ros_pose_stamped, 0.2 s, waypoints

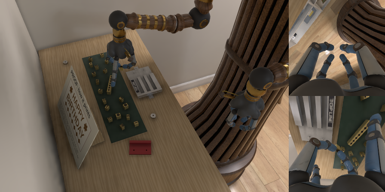R 523 -276 891, 1 -1 -100, 75 -66 1, 11, tips 0 -15 163, 129 0 171, 0 16 164, -129 0 171. L 177 240 874, 0 0 -100, -1 -100 0, 34, tips 0 27 179, 27 0 179, 0 -27 178, -27 0 179. Base. Camera 826 638 1844, -27 -57 -78, -91 42 0
right_pose: {position: {x: 0.5234, y: -0.2756, z: 0.8914}, orientation: {x: 0.910, y: 0.414, z: 0.002, w: 0.005}}
right_gripper: {position: 0.0106}
right_thumb: {thumb_x: 0.0000, thumb_y: -0.0146, thumb_z: 0.1631}
right_index: {index_x: 0.1288, index_y: 0.0000, index_z: 0.1711}
right_middle: {middle_x: 0.0000, middle_y: 0.0156, middle_z: 0.1637}
right_ring: {ring_x: -0.1288, ring_y: 0.0000, ring_z: 0.1711}
left_pose: {position: {x: 0.1770, y: 0.2401, z: 0.8739}, orientation: {x: 1.000, y: -0.004, z: 0.001, w: 0.001}}
left_gripper: {position: 0.0339}
left_thumb: {thumb_x: 0.0000, thumb_y: 0.0269, thumb_z: 0.1788}
left_index: {index_x: 0.0265, index_y: 0.0000, index_z: 0.1786}
left_middle: {middle_x: 0.0000, middle_y: -0.0266, middle_z: 0.1785}
left_ring: {ring_x: -0.0271, ring_y: 0.0001, ring_z: 0.1793}
base: {forward: 0.0000, left: 0.0000, turn_left: 0.000}

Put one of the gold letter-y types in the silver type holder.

right_pose: {position: {x: 0.4961, y: -0.2227, z: 0.8905}, orientation: {x: 0.858, y: 0.514, z: 0.000, w: 0.000}}
right_gripper: {position: 0.0000}
right_thumb: {thumb_x: 0.0000, thumb_y: -0.0047, thumb_z: 0.1551}
right_index: {index_x: 0.1327, index_y: 0.0000, index_z: 0.1680}
right_middle: {middle_x: 0.0000, middle_y: 0.0000, middle_z: 0.1522}
right_ring: {ring_x: -0.1327, ring_y: 0.0000, ring_z: 0.1680}
left_pose: {position: {x: 0.1770, y: 0.2402, z: 0.8740}, orientation: {x: 1.000, y: -0.004, z: 0.001, w: 0.001}}
left_gripper: {position: 0.0345}
left_thumb: {thumb_x: 0.0000, thumb_y: 0.0271, thumb_z: 0.1786}
left_index: {index_x: 0.0267, index_y: 0.0000, index_z: 0.1786}
left_middle: {middle_x: 0.0000, middle_y: -0.0273, middle_z: 0.1788}
left_ring: {ring_x: -0.0274, ring_y: 0.0000, ring_z: 0.1788}
base: {forward: 0.0001, left: 0.0001, turn_left: 0.000}
